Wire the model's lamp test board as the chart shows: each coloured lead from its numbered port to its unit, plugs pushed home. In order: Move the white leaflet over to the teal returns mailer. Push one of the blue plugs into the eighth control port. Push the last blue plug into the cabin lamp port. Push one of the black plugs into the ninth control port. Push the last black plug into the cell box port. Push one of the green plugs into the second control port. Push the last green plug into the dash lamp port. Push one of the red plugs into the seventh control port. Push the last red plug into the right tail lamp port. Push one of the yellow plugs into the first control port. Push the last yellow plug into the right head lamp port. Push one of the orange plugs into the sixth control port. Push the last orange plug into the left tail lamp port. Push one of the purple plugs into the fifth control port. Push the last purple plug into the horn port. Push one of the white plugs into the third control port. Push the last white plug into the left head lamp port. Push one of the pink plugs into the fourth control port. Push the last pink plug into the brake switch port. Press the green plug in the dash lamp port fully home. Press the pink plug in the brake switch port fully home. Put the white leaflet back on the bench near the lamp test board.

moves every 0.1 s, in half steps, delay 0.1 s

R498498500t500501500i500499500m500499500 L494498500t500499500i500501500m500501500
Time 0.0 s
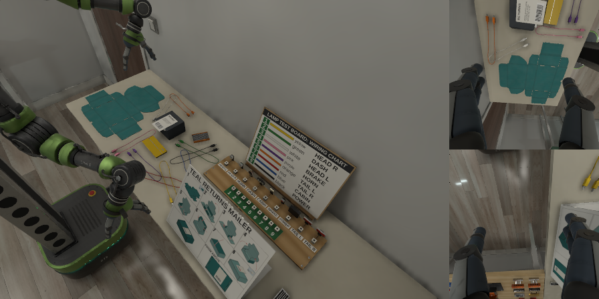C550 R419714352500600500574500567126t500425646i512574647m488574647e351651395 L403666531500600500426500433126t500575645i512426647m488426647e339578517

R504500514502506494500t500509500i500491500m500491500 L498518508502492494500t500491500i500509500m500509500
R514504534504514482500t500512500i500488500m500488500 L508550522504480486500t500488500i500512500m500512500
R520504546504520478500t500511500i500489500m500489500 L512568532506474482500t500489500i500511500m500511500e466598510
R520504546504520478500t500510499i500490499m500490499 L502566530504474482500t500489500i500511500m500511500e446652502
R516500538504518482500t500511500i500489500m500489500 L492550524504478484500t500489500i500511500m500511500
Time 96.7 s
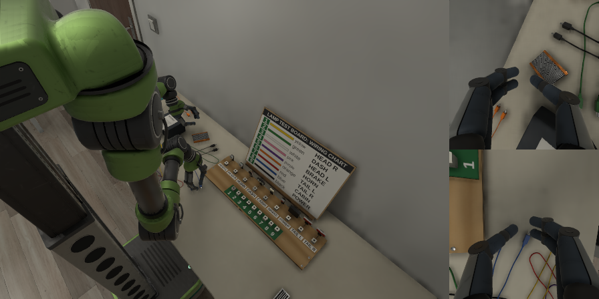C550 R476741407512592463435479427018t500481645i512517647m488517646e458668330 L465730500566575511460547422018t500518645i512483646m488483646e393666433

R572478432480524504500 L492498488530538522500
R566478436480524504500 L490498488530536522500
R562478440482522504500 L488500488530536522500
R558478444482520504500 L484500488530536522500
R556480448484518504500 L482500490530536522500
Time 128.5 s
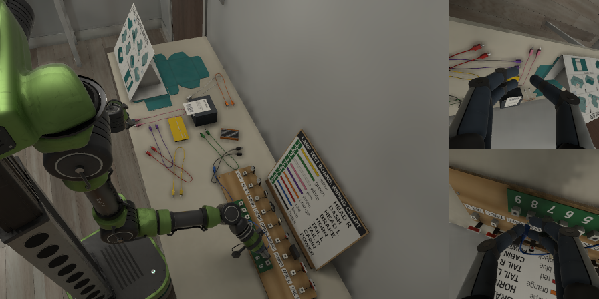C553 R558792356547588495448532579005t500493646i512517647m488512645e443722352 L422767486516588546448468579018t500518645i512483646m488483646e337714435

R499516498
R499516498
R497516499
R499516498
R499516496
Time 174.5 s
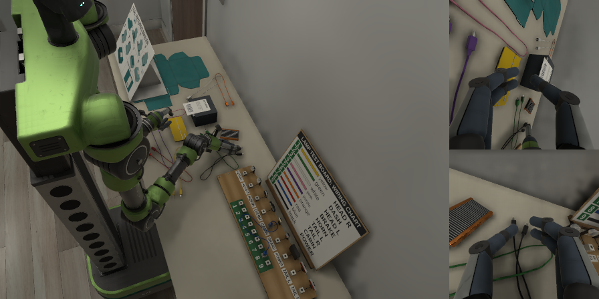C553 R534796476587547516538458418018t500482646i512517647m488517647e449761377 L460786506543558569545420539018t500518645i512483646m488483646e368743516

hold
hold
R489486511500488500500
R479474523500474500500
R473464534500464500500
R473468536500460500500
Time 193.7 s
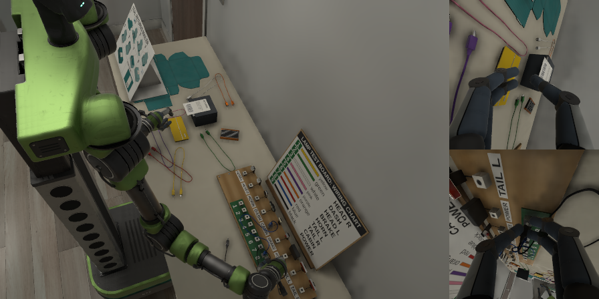C553 R564796347510588546415532458006t500491645i512517647m488510645e470757360 L460786506543558569545420539018t500518645i512483646m488483646e368743516

R500514500
R499514498
R497514499
R496512501
R496512506
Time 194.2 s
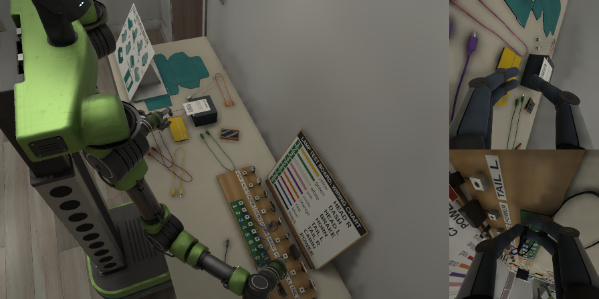C553 R563797346510588546415532458006t500490645i512517647m488509644e471757360 L460786506543558569544420539018t500518645i512483646m488483646e368743516

R497512508
R499512509
R502510506
hold
R501510502
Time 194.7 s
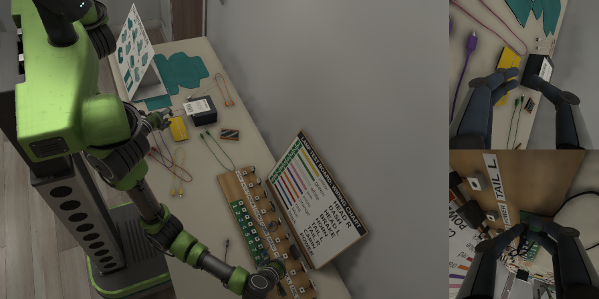C553 R563798347510588546415532458006t500490646i512517647m488509644e470758360 L460786506543558569545420539018t500518645i512483646m488483646e368743516

hold
R500510500
hold
hold
R498502501
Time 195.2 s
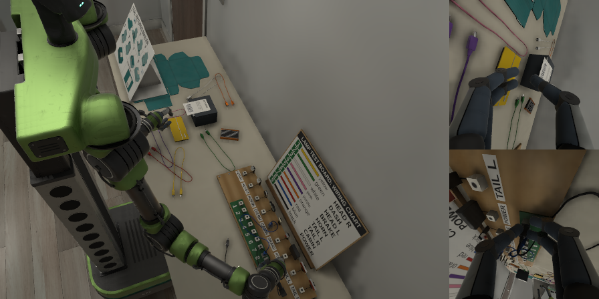C553 R563798347510588546415532458006t500490646i512517647m488509644e470757360 L460786506543558569544420539018t500518645i512483646m488483646e368743516

R498496501
R498494501
hold
hold
hold
Rt500506498m500490496
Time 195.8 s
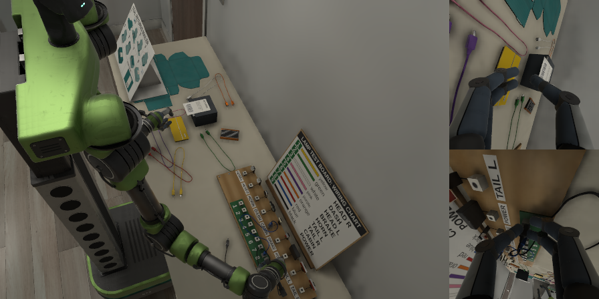C553 R563798347510588546415532458006t500490646i512517647m488509644e470758360 L461786506543558569545420539018t500518645i512483646m488483646e368743516

Rt500501500m500499500
Rt500499500i500502500m500501500
Rt500497500i500503500m500503500
Rt500498499i500501500
Ri500498500
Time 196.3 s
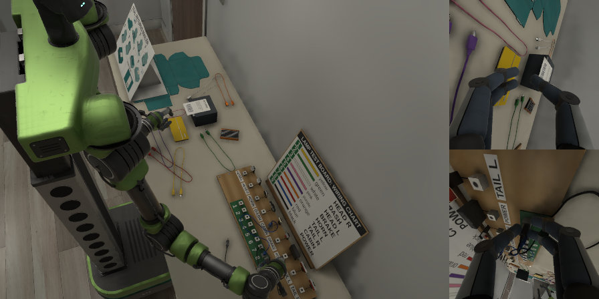C553 R563798347510588546415532458011t500487646i512519647m488512645e470757360 L461786506543558569545420539018t500518645i512483646m488483646e368743516

Ri500497500
Rm500499500
hold
Ri500499500
R497494499m500499500
R497488497
R495474493
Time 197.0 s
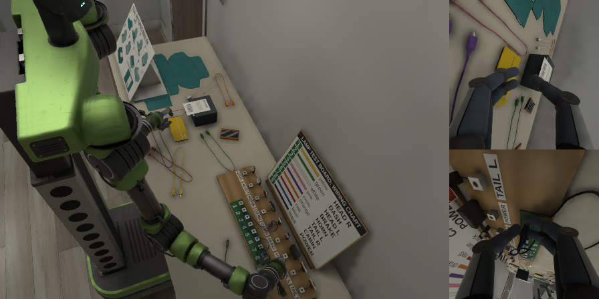C553 R563797347510588546415532458010t500487645i512516647m488512645e470757360 L461786506543558569545420539018t500518645i512483646m488483646e368743516

R495456487
R494434479
R493410471t500497500m500501500
R501400470499498496500m500502501 L519504488492500497500
R517406472494496491500m500503501 L555512470481502490500
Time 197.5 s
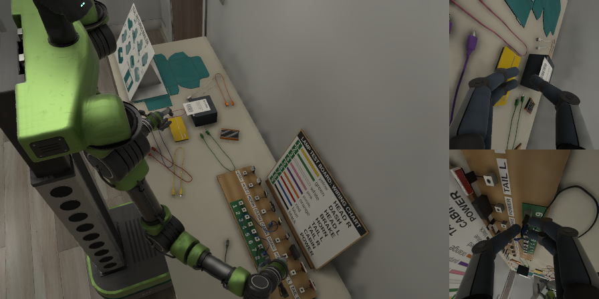C553 R563787343510588546415532458011t500485645i512516647m488512645e471757359 L461786506543558569545420539018t500518645i512483646m488483646e368743516

R531414475490492485500m500503501 L593520453468504485500
R542416477486490480500 L619522447460504481500
R548410475484488476500m500502501 L630520449456506481500
R550400474481488473500 L633518456455508479500
R549390472480488471500 L634516462453510480500
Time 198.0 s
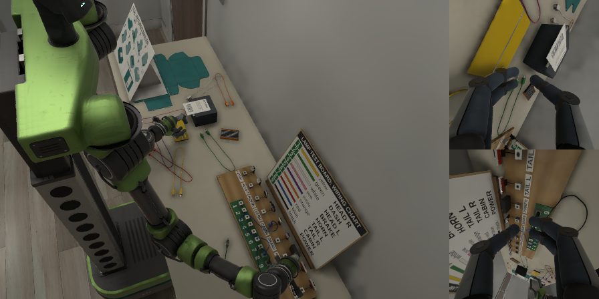C553 R570769338518590540421538451015t500484645i512516647m488515646e478754354 L480790497551567555538426556018t500518645i512483646m488483646e371750502

R545382472479488469500 L629514468453510480500
R540376469479488468500 L621514474451512480500
R535372469477488468500 L613512475451512480500
R530370467477488468500 L603510477451514480500
R524368469477490468500 L594508478451514480500
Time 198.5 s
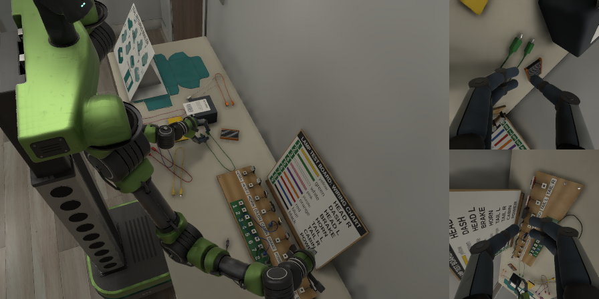C553 R579746332534589529435545439015t500484645i512516647m488515647e486749348 L505794491563573529534442574018t500518645i512483646m488483646e381756487

R518368469477490468500 L584506478451516480500
R512370471475490469500 L577504476451516480500
R507372474475490469500 L567502474453516480500
R501374474475492469500 L560500472454514482500
R497378475476492471500 L553494471454514482500
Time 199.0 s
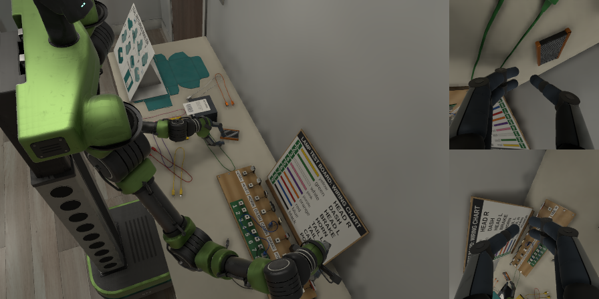C553 R583721325551584518449546427015t500484645i512516647m488515647e494742341 L522795485573568499536463586018t500518645i512483646m488483646e388759481

R493382477476494473500 L548490470453514480500
R489386478477494475500 L542486471453514480500
R486390480477494475500 L538482470454514477500
R481394479477494475500 L532478472454512477500
R477398481478496476500 L530474473454512477500
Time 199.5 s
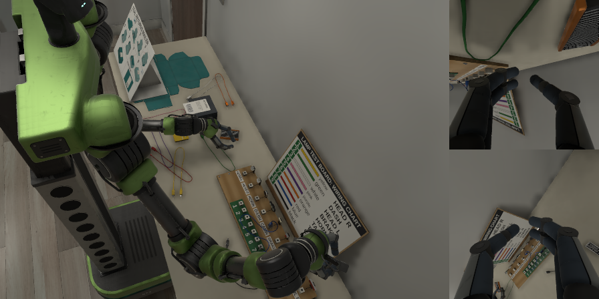C553 R583699320565576507460542418015t500484645i512516647m488515647e499734334 L531793478580553472541486590018t500518645i512483646m488483646e393760478

R476402484478496476500 L527468475454510477500
R474404484479496478500 L525464475454510477500
R473410485481496479500 L521460481456508475500
R471414488482498481500 L518458484456506475500
R471418488482498481500 L516452487455506473500
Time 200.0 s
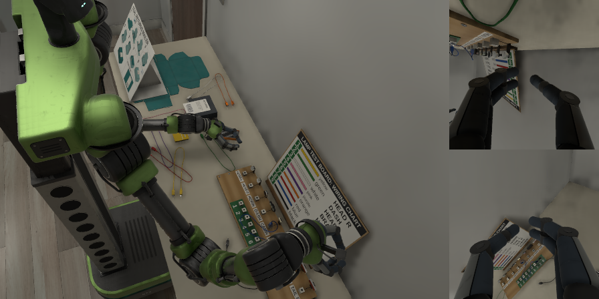C553 R579680317576565499469535412015t500484645i512516647m488515647e502727327 L537786473584528454546506589018t500518645i512483646m488483646e396760477

R470422488480498482500 L514450492455504473500
R470424488480498482500 L513446495455504473500
R468428491483498483500 L509446501457502472500
R468434491483500485500 L507446506457502474500
R471440492486500486500 L506448510460500475500
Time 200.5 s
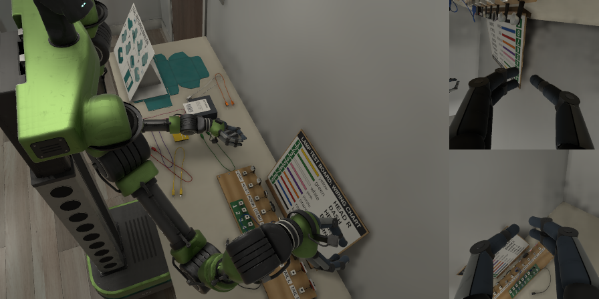C553 R574665314583555493473528408015t500484645i512516647m488515647e503721321 L540775471585497448551523583018t500518645i512483646m488483646e398761477

R472444494487500488500 L505450513463500476500
R472446494487500488500 L503448518462498474500
R472448494487500488500 L502448521462496474500
R477462496 L498460518470496479500
hold
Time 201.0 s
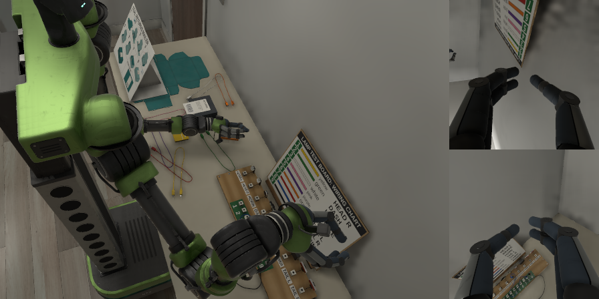C553 R569654312587547488475521405015t500484645i512516647m488515647e503716316 L541765474583470453556535575018t500518645i512483646m488483646e400761477

hold
R496496501
hold
hold
hold
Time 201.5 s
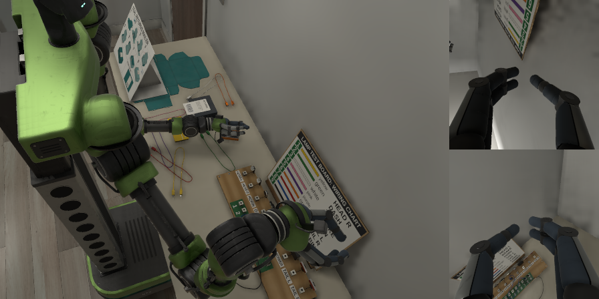C553 R568652312588546487476520405015t500484645i512516647m488515647e503714315 L541763475582464455556537574018t500518645i512483646m488483646e401761477

hold
hold
R494496502 L497500503
hold
hold
R494496502 L497498503
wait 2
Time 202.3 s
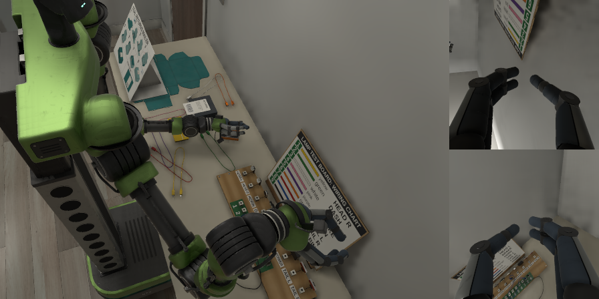C553 R568652312588546487476520405015t500484645i512516647m488515647e503714314 L541763475582465455556537574018t500518645i512483646m488483646e401761477

hold
hold
R487484501496500495500 L496482512486498491500
R480468497491500493500 L496466523474496482500
R473456496487500490500 L497452536463494476500
R470452495487500490500 L495448541459494473500
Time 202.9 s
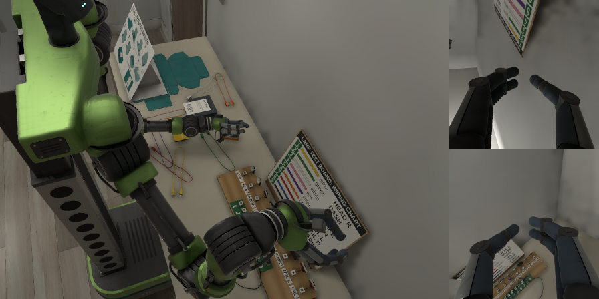C553 R567651312589544486476519405015t500484645i512516647m488515647e502714314 L541761476581460458557539573018t500518645i512483646m488483646e401761477

R468452495489500489500 L495448547459492471500
R468454495490500491500 L494450550458492469500
R469456497490500491500 L491454553458490469500
R471458496490500491500 L490456556456490470500
R471458496490500491500 L488462556457488472500
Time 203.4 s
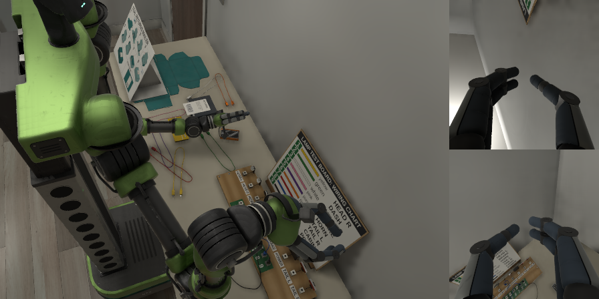C553 R561642310591538483477513404015t500484645i512516647m488515647e501708309 L540751485572435476562546564018t500518645i512483646m488483646e405761478

R471460496490500491500 L487464559457488472500
R471462496491500493500 L485468560459488471500
R471464496493500492500 L483472560459486471500
R473464498493500492500 L483476560457486472500
R473466498493500494500 L483480560457486474500
